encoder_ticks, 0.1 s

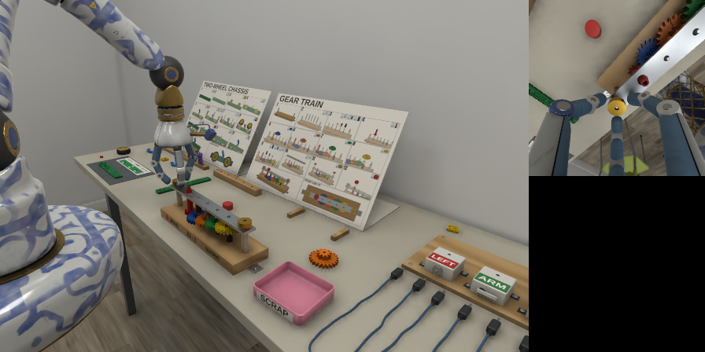R joints -67 37 -53 118 41 46 156, 427 163 99, 1 0 -100, -98 -22 -1, 36, tips 0 -26 146, 22 13 147, -23 13 147. Torso joints 537. Base. Camera 65 -557 415, 62 69 -37, 74 -67 1
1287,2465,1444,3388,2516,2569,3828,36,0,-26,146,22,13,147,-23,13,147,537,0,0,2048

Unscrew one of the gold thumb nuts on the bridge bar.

1288,2467,1447,3388,2518,2566,3827,23,0,-20,147,18,11,147,-18,10,147,537,0,0,2048
